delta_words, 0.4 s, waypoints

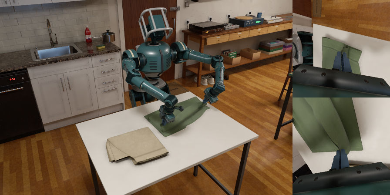R 86 855 1242, -17 93 31, 43 36 -83, 2. L 411 870 1536, -27 80 54, 35 60 -72, 4. Base. Camera 1722, -1 47 88, 100 3 0

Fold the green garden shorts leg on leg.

R left 18 up 45 away 33 tipnear 1 tipright 1 close 2 L left 9 up 23 away 17 tipnear 4 tipright 2 close 4 B500500500
